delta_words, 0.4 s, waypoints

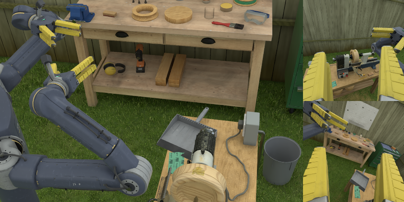R -305 768 1106, 16 13 98, 96 -24 -12, 110. L -350 758 1278, 83 7 -55, -53 -20 -82, 110. Camera 1515, -3 65 76, 100 5 0

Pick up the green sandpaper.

R left 5 down 102 away 127 tipnear 10 ccw 22 tipleft 8 open 1 L right 0 open 1
